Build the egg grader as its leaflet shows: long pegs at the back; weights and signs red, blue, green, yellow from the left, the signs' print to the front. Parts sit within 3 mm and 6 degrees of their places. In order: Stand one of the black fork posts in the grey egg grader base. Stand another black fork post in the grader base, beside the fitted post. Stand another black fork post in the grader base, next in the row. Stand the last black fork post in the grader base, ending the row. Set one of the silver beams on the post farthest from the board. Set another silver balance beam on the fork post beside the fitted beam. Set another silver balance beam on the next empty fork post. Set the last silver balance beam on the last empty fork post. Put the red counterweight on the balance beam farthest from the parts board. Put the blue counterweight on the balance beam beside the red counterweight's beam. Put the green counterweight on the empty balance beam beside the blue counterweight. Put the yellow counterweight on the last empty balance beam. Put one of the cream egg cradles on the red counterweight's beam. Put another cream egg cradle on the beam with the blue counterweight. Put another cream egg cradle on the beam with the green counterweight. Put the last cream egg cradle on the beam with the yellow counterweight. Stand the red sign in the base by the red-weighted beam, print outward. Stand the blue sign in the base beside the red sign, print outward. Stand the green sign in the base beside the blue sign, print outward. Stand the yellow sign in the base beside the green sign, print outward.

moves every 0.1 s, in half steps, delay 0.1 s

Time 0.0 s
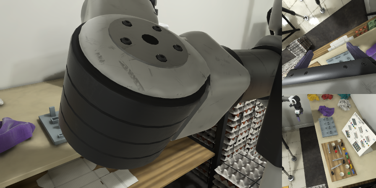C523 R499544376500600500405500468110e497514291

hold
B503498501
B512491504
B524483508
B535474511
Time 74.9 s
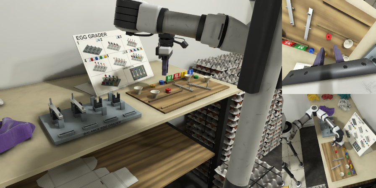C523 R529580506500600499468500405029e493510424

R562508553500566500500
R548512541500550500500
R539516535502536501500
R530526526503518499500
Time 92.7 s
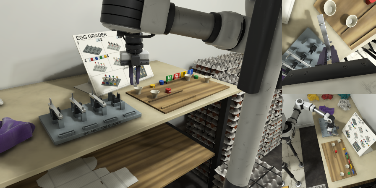C523 R491579466500600500598500522013e491504377

R454502465498448499500
R462508472499464502500
R470520478499480502500
R477530483
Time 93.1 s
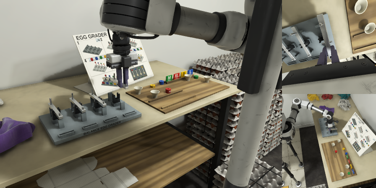C523 R480579458500600499582500557013e492504371

R487530490
R495520496
R500510500
R500504500
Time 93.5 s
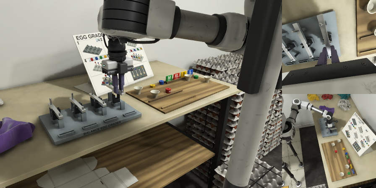C523 R477584456500600499580500559013e492506370

R500500500
hold
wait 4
R500502500
R500504500
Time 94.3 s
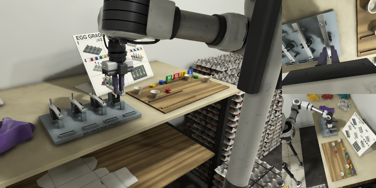C523 R477585456500600499581501559013e492506370

R500508500500502500500
R500510500
R500512500
R500512500
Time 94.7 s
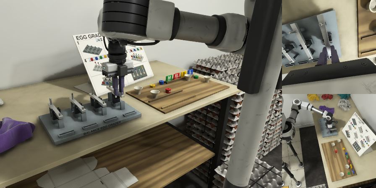C523 R477586456500600499581501559013e492507370

R500510500
R500510500
R500510500
R500512500
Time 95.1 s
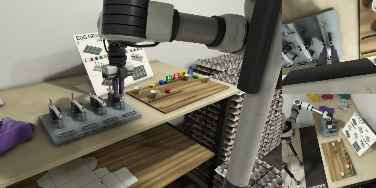C523 R477589456500600499581501559013e492508370

R500508500
hold
hold
R501502498500500500511
hold
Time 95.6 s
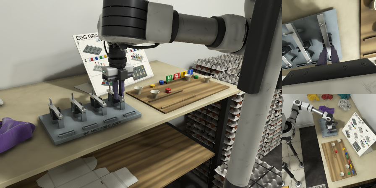C523 R477590456500600499581501559013e492509370

hold
R500500500
hold
hold
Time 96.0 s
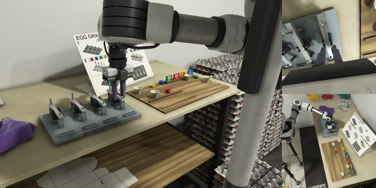C523 R477590455500600499581501559024e492509370

hold
hold
R500482500
R505462504500500500518
R524448519
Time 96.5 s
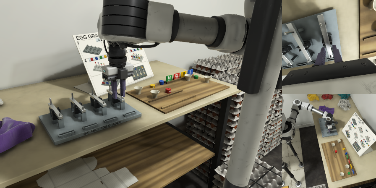C523 R477588456500600499581501559024e492509370

R548450541501498498500
R568464558
R580482568500498500500
R586496573500498500500
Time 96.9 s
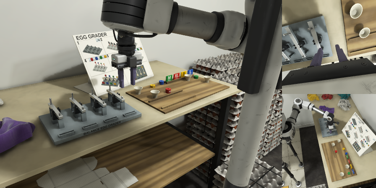C523 R488579464500600500581500559042e491503375

R585502574500496500500
R585504574
R586502573500496500500e495506585
R586502573
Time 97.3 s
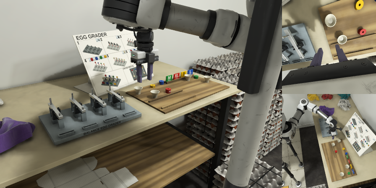C523 R505580479500600499579500561042e489502391

R584502572
R578506567502498501500
R570510559503496499500
R561516551
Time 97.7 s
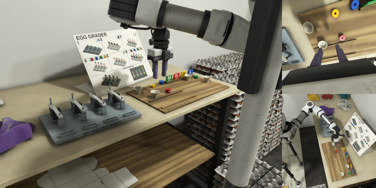C523 R522580493499600500578501563042e490503409

R551520544
R535528530500500500500
R521532518
R509528508
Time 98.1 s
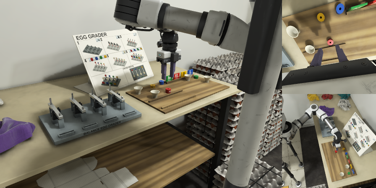C523 R531585501500600500577500563042e493506421

R503520503
hold
hold
hold
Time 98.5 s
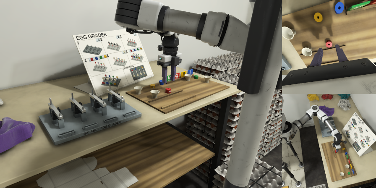C523 R531589502500600500577500563042e493508423

R500500500
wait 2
R501510498
R502522496
R502536496
R501542498
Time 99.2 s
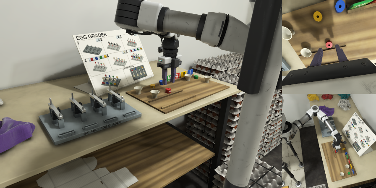C523 R532591502500600500577500563042e493509423

R501544498
R501540498
R500532500
R500522500
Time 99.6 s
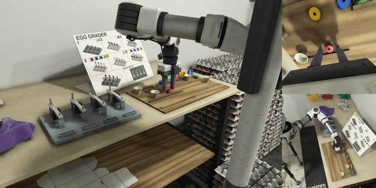C523 R532600501500600500577500563042e493513425

hold
R500504500
hold
R500500500500500500476
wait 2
